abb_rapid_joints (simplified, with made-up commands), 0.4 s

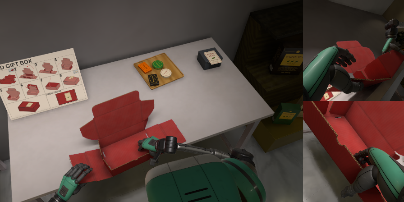R joints 28 43 -34 130 27 -80 37, 451 -123 15, 0 2 -100, 96 26 0, 93, tips 15 -7 125, 21 102 126, 3 101 122, -12 98 122, -28 98 106. L joints 19 32 -5 84 137 -72 -95, 503 168 76, 27 -88 -39, -11 37 -92, 57, tips 16 -9 125, 22 -82 125, 4 -81 126, -12 -82 122, -27 -84 109. Torso joints 190. Base. Camera -18 216 1174, 50 -37 -78, -59 -81 1
T_ROB_R: MoveAbsJ [27.6,43.2,-34.4,129.7,26.9,-79.6,36.5], v10, fine, tool0;
T_ROB_R: g_MoveTo 93.1;
T_ROB_R: Set_thumb [15.0,-6.7,124.6];
T_ROB_R: Set_index [21.2,101.6,125.6];
T_ROB_R: Set_middle [3.3,101.3,122.4];
T_ROB_R: Set_ring [-12.5,97.6,122.0];
T_ROB_R: Set_little [-27.9,97.7,105.8];
T_ROB_L: MoveAbsJ [19.0,32.1,-5.5,83.9,137.5,-72.4,-94.8], v10, fine, tool0;
T_ROB_L: g_MoveTo 57.2;
T_ROB_L: Set_thumb [15.8,-9.4,124.6];
T_ROB_L: Set_index [21.5,-81.6,125.5];
T_ROB_L: Set_middle [4.0,-81.4,125.7];
T_ROB_L: Set_ring [-12.4,-82.5,121.6];
T_ROB_L: Set_little [-27.2,-84.4,109.1];
Set_torso [189.7];
Set_base [0.0,0.0,0.0];

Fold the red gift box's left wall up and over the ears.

T_ROB_R: MoveAbsJ [28.4,42.3,-35.2,126.8,29.6,-80.5,35.1], v30, fine, tool0;
T_ROB_R: g_MoveTo 92.9;
T_ROB_R: Set_thumb [15.5,-5.4,124.3];
T_ROB_R: Set_index [21.2,102.6,124.9];
T_ROB_R: Set_middle [4.3,99.9,125.3];
T_ROB_R: Set_ring [-12.5,97.4,122.0];
T_ROB_R: Set_little [-27.8,97.7,106.3];
T_ROB_L: MoveAbsJ [28.5,30.0,-11.6,85.7,135.1,-71.6,-86.4], v200, fine, tool0;
T_ROB_L: g_MoveTo 54.0;
T_ROB_L: Set_thumb [14.8,-13.2,124.6];
T_ROB_L: Set_index [20.9,-81.9,125.4];
T_ROB_L: Set_middle [4.0,-81.6,125.7];
T_ROB_L: Set_ring [-12.5,-82.8,121.6];
T_ROB_L: Set_little [-27.1,-84.5,109.0];
Set_torso [188.7];
Set_base [0.0,-0.1,0.0];
